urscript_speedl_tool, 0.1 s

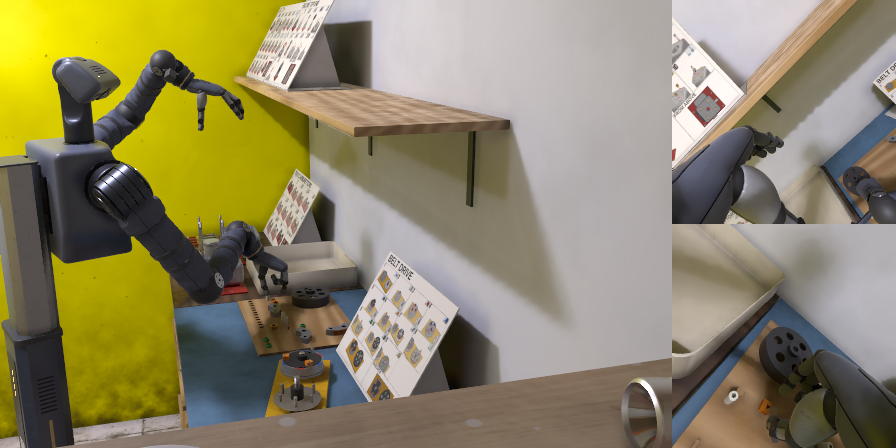R -196 750 2050, 0 100 -1, 96 0 28, 16, tips 15 25 124, 15 68 125, 6 44 74, -10 40 66, -22 39 60. L -333 236 2053, 23 97 10, -96 24 -12, 96, tips 15 12 123, 21 -106 124, 4 -106 125, -13 -107 122, -28 -104 102. Camera 1609, 0 26 97, 100 1 0

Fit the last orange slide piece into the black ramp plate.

speedl(in_tool([0.000, 0.000, 0.000, 0.00, 0.00, 0.00]), a=5) # right
rq_move(212) # right
set_thumb([0.000, 0.000, 0.000]) # right
set_index([0.000, 0.000, 0.000]) # right
set_middle([0.000, 0.000, 0.000]) # right
set_ring([0.000, 0.000, 0.000]) # right
set_little([0.000, 0.000, 0.000]) # right
speedl(in_tool([0.000, 0.000, 0.000, 0.00, 0.00, 0.00]), a=5) # left
rq_move(0) # left
set_thumb([0.000, 0.000, 0.000]) # left
set_index([0.000, 0.000, 0.000]) # left
set_middle([0.000, 0.000, 0.000]) # left
set_ring([0.000, 0.000, 0.000]) # left
set_little([0.000, 0.000, 0.000]) # left
